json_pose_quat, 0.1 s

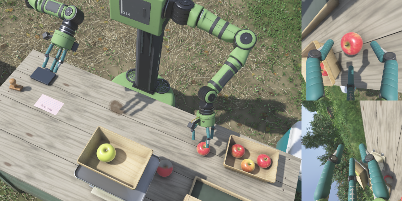R 568 -161 338, 86 -3 -51, -49 -29 -82, 40. L 463 519 64, 50 29 -82, 8 -95 -29, 87. Camera 1114 449 1318, -50 -16 -85, -40 91 6
{"right": {"position": [0.568, -0.161, 0.338], "rotation": [0.286, -0.692, 0.524, -0.406], "gripper": 0.040}, "left": {"position": [0.463, 0.519, 0.064], "rotation": [0.152, -0.953, 0.000, -0.261], "gripper": 0.087}}

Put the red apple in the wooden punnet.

{"left": {"position": [0.480, 0.529, 0.036], "rotation": [0.152, -0.953, 0.000, -0.262]}}
